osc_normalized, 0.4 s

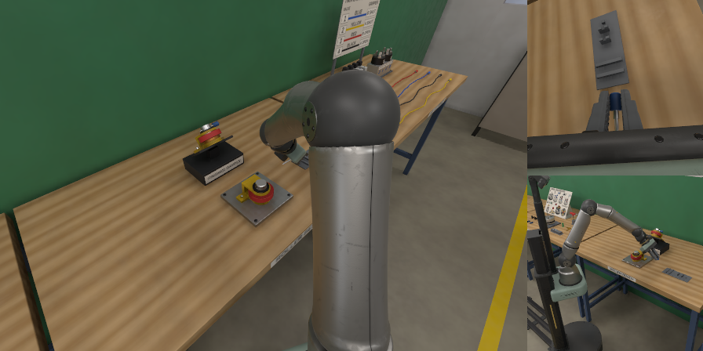R 621 -155 94, 44 -51 -74, -88 -42 -23, 14. Base. Head -15 42. Camera 13 128 593, 72 -20 -67, -26 -96 0

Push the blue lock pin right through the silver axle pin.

[-0.251, 0.366, -0.014, 0.009, -0.047, 0.105, 1.00, 0.000, 0.000, 0.000, 0.000, 0.000]
